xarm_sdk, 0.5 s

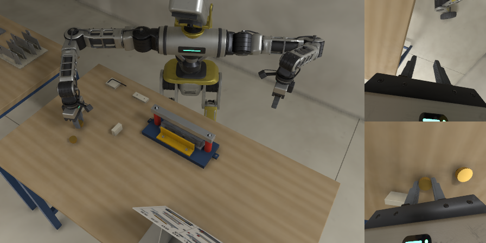R 352 -485 23, -1 0 -100, 100 -10 -1, 31. L 300 360 171, 0 0 -100, -94 34 0, 44. Base. Camera 1222 12 1119, -64 -3 -77, -6 100 1
right.set_servo_cartesian([352.0, -484.8, 22.8, -179.6, -0.1, 84.4])
right.set_gripper_position(238)
left.set_servo_cartesian([300.0, 359.8, 171.5, -179.8, -0.1, -109.8])
left.set_gripper_position(340)
base.move(0.0, 0.0, 0.0)

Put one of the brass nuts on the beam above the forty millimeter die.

right.set_servo_cartesian([355.3, -464.6, 76.1, -180.2, 0.0, 85.3])
right.set_gripper_position(2)
base.move(-0.1, 0.0, 0.0)
